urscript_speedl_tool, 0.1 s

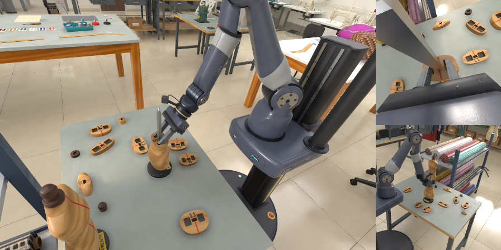R -63 519 521, -58 75 -32, -47 0 88, 36. Base. Camera 1448, 6 65 76, 100 -9 0

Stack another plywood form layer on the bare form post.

speedl(in_tool([0.000, 0.000, 0.000, 0.00, 0.00, 0.00]), a=5)
rq_move(158)
set_base([0.000, 0.000, 0.00])
